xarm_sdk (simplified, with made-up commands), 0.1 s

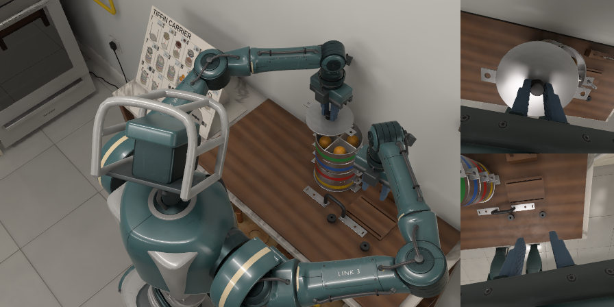R 453 -211 273, 1 1 -100, 11 -99 -1, 39. L 573 39 265, 0 -1 -100, -3 -100 1, 21. Base. Camera -217 -587 1378, 36 51 -78, 74 -67 -10
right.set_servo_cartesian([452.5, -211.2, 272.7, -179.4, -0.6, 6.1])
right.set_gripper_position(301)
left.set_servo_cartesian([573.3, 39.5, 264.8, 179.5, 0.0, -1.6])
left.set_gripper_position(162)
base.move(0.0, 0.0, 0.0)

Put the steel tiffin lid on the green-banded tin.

right.set_servo_cartesian([421.7, -247.8, 274.2, -179.9, 0.0, 16.7])
left.set_servo_cartesian([579.3, 36.0, 255.3, 179.5, -0.3, 0.9])
left.set_gripper_position(0)
base.move(-0.1, 0.0, 0.0)
